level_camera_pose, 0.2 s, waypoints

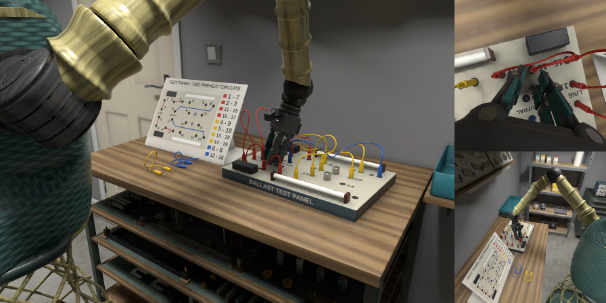R 133 372 1010, -33 94 -10, -29 0 96, 26. Base. Camera 441, -1 33 95, 100 2 0
R533593503467594490471500596026 B500500500

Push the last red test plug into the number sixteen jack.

R536584503
